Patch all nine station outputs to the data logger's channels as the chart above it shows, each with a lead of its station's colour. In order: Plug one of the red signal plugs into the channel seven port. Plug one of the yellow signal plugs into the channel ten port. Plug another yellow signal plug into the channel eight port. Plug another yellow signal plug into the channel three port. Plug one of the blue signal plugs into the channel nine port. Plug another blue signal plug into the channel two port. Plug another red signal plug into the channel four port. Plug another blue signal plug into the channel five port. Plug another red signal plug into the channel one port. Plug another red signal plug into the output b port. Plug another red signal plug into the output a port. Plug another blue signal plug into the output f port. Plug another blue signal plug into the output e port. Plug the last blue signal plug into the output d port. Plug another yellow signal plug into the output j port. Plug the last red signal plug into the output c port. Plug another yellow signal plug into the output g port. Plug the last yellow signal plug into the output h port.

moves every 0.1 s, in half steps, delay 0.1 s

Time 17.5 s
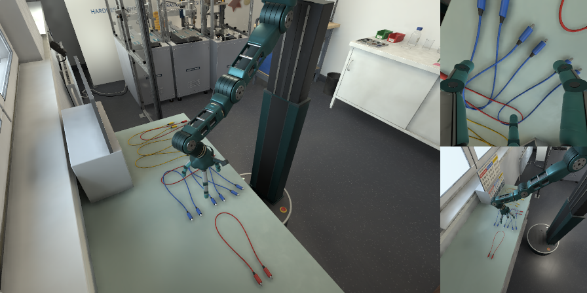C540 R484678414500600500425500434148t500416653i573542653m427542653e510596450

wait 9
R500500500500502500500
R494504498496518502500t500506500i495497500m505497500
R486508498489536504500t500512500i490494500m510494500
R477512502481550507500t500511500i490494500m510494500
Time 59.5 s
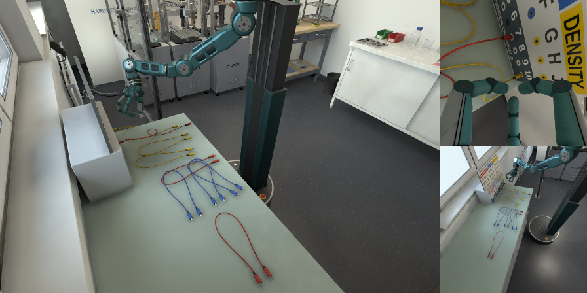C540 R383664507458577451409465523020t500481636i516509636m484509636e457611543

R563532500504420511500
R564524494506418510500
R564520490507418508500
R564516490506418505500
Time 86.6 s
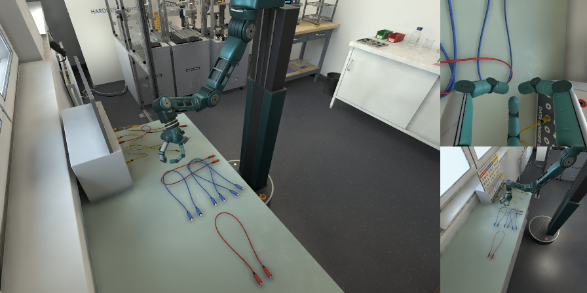C540 R448674431480580443406469490020t500482637i515509636m484509637e488636509

R616510440501444498500
R615506442501444498500
R614506443503444499500
R610504446503446499500
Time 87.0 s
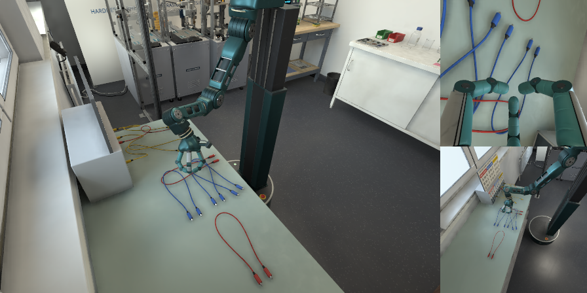C540 R474676418506580441418470451020t500482637i515509636m484509637e493632500

R605500452501452498500
R591498463500460500500
R572498474500468500500
R548496484500478500500
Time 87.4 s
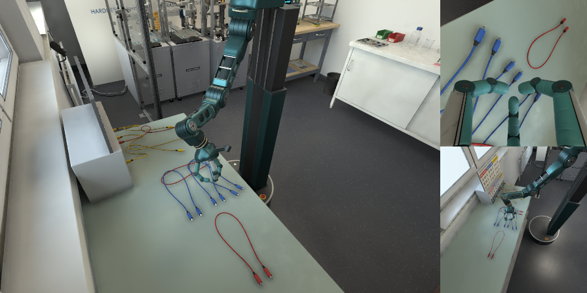C540 R497677408526581447440470426020t500482637i515509636m484509637e498624487

R529496492500486500500
R513498496500492500500
hold
hold
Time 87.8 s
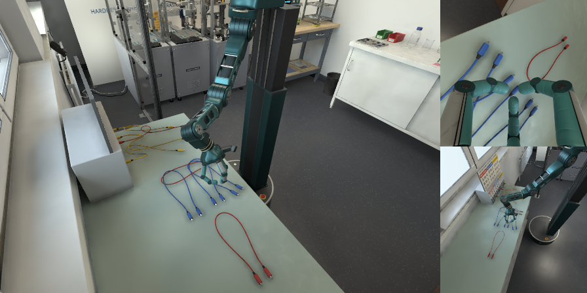C540 R502676407531581449447470420020t500482637i515509636m484509637e500620483

hold
R499506502
R499518502e500518500
R500534500e500534500
R500542500e500542500
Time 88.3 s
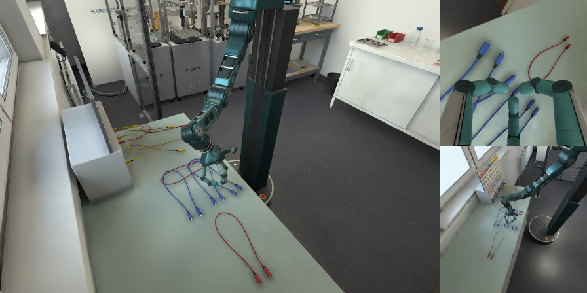C540 R502679407530581450447470420020t500482637i515509636m484509637e500621483

R500538500e500540500
R500526500e500532500
R500510500e500514500
Re498502499
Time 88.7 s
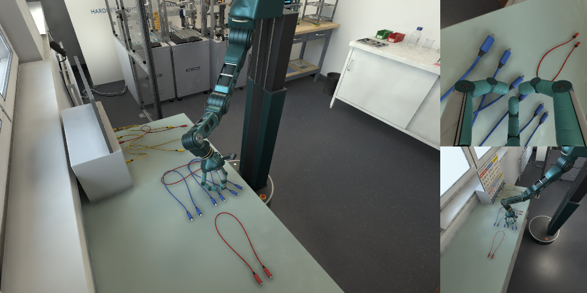C540 R502687407531581450447470420020t500482637i515509636m484509637e500630483

hold
hold
R498516490500524500500
R499530479501544498500
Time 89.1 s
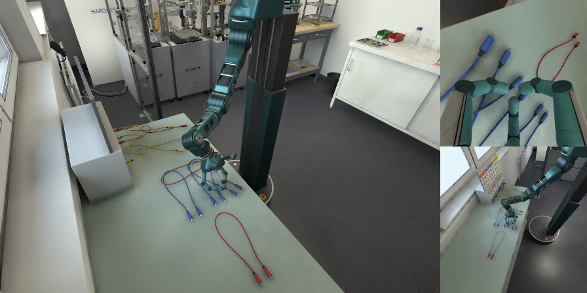C540 R502687406529581449445470422020t500482637i515509636m484509637e500630483

R503532481501536498500
R504524484500520500500t500503500i498499500m503499500
R502516492t500505500i496498500m504497500
R499516497
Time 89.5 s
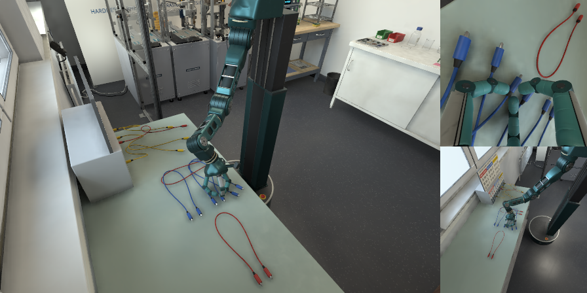C540 R502692403517581444429471436017t500484636i515509636m485509636e503633485

R499516497t500504500i496498500m504498500
R499514497t500504500i496498500m504498500
R499508497t500504500i496498500m504498500
R500502500t500499500i499500500m501500500
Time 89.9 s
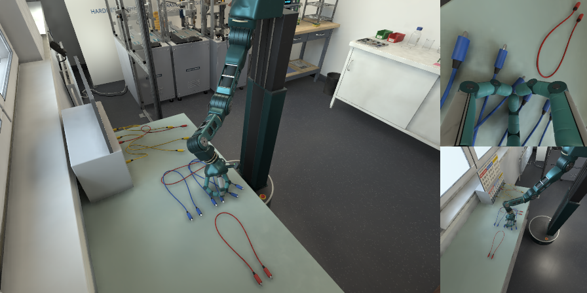C540 R502692403517581444429471436008t500488636i511506637m489506636e503633484

R500498500t500505497i493496495m507496495
R500494500t500510493i487493490m513492489
R498488504t500514490i484491486m517490485
R498482504t500509494i492495494m512493490
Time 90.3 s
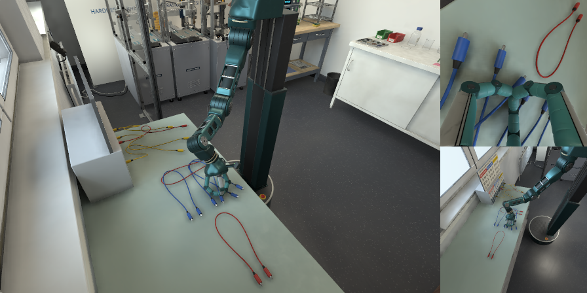C540 R502691403517581444429471436002t500490636i505503633m491505636e503634485

R499478506m512493491
R499478506
R498486504t500509494
hold
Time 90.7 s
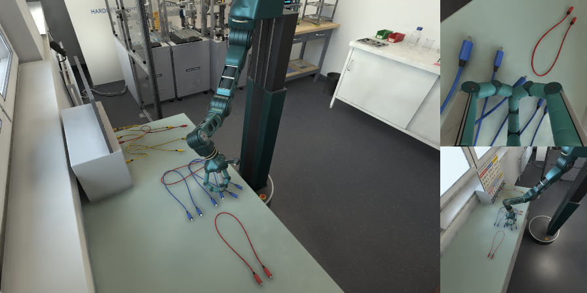C540 R502687404517581444429471436001t500490636i505503633m491505636e503635486

hold
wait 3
R501498498
hold
hold
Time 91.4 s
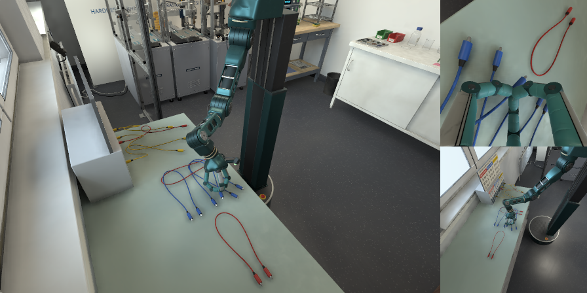C540 R502686403517581444429471436001t500490636i505503633m491505636e503635486

hold
R487486509497514501500
R470472523493526501500
R442470547491534500500t500510493i491495494m513492490
R415474567492540498500t500511492i490494492m515492488
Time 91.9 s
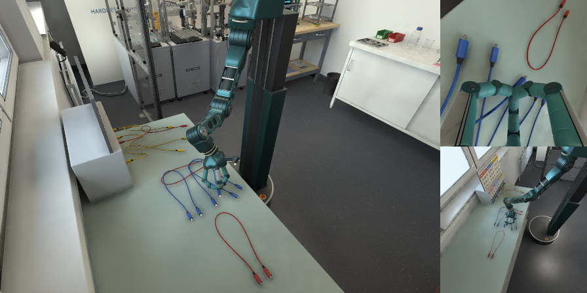C540 R499683405511580440423469444001t500490636i505503633m491505636e503639491

R401482580492540498500t500513491i488493491m516491486
R398488585493538501500t500513490i487493490m517490485
R400490586495536502500
R403492585496534503500t500514489i487492489
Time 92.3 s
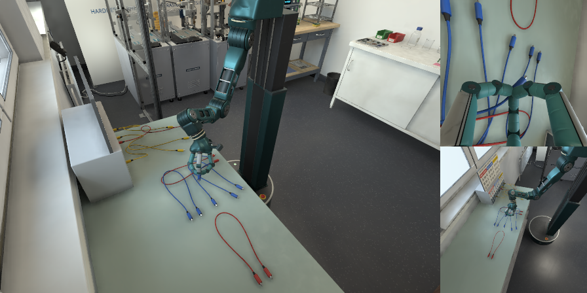C540 R478678422493576435410467471001t500490637i505503634m491505637e500650507

R401494589496534503500
R401494589496532503500
R401494589496532503500
R402494587497532501500
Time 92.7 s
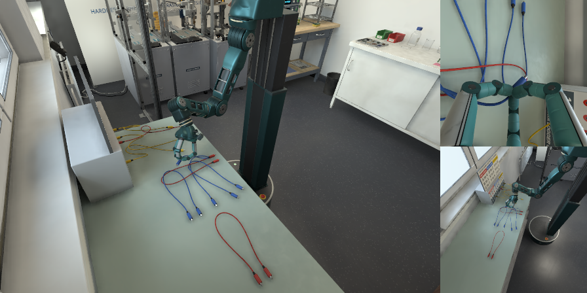C540 R455676442475573437406465496001t500490637i505503634m491505637e497654519

R402492587497530501500
R402490587499530502500t500512491i488493491m516491486
R402490587499530502500t500510492i491495493m513492489
R402492587499530502500t500511492i490494492m514492488
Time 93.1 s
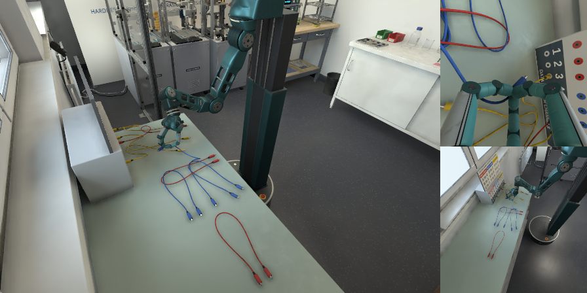C540 R433675461461572443408465518001t500490637i505503634m491505637e492654527

R400494586499530502500i491495493m513492489
R398496585500528500500t500512491i489494491m515491487
R396500582501526498500t500513490i488493490m516491486
R392504575502526496500t500512491i489494491m515491487
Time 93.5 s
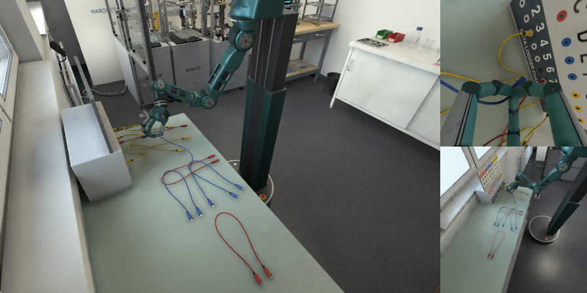C540 R411673481449571452414465538001t500490637i505503634m491505637e483651533

R393512565504526496500t500513490i488493490m516490485
R399520549505522494500t500514489i487492489m518490484
R418524528506518492500
R440524508505514494500
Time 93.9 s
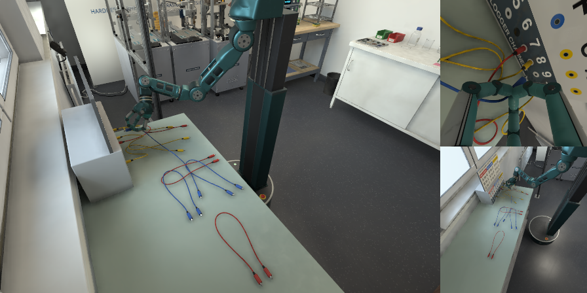C540 R387676496445574463421468552001t500490637i505503634m491505637e469642537

R464520495504508497500
R481512493503504499500
R494504495t500513490i488493490m516491486
Rt500511492i491495493m514492489
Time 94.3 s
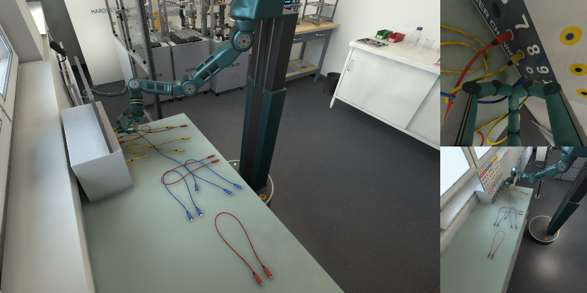C540 R378681496445577469424469557001t500490637i505503634m491505637e461634535

hold
hold
hold
hold
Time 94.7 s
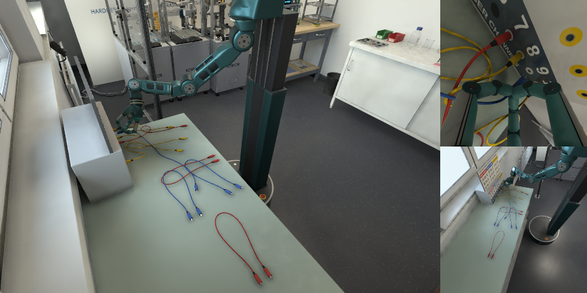C540 R378681496445577469424468557001t500490637i505503634m491505638e461633535

hold
R496502498
R493502496501498498500
R490502493
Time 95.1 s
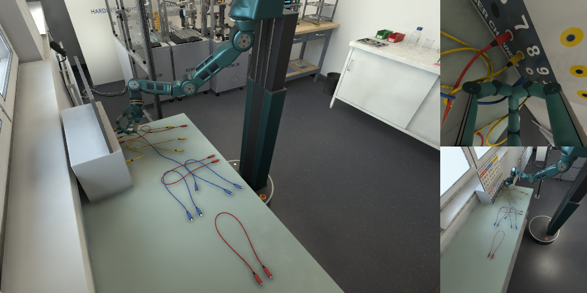C540 R378681496445577469424469557001t500490637i505503634m491505638e461633535

R490502493
R492502494500498500500
R492500494
R492500494
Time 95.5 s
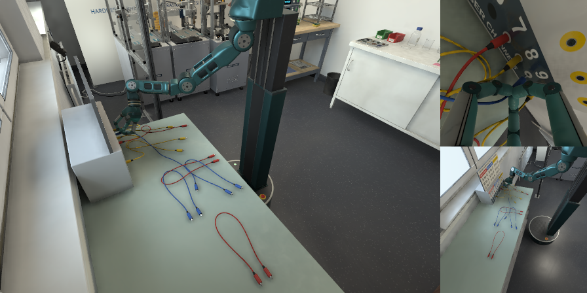C540 R376681495446578469423469556001t500490637i505503634m491505638e458630534

R491500495
R491498495
R490498493t500512491i489494491m515491487
R487496491t500513490i487493490m517490485
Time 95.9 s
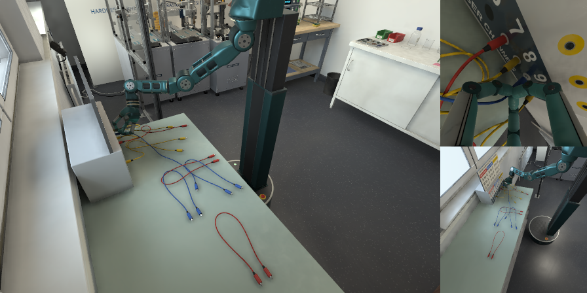C540 R374682494446578469423469556001t500490637i505503634m491505638e457627533

R483496489t500514489i486492488m518489483
R481496488
R480496487
R478496486
